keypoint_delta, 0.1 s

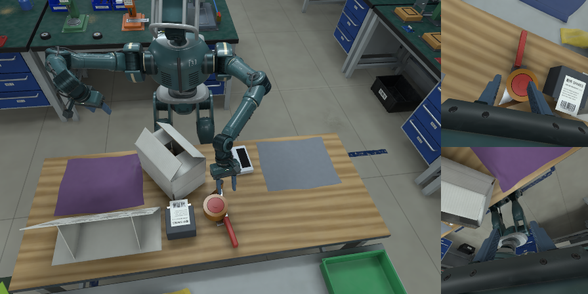R -431 799 788, 17 93 33, -97 10 22, 60. L 78 991 557, 13 90 -42, -95 -1 -31, 50. Base. Camera 1167, 4 79 61, 100 -5 0

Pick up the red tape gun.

R497499503500500501499500500 L500504494503499499503498499 B500500500
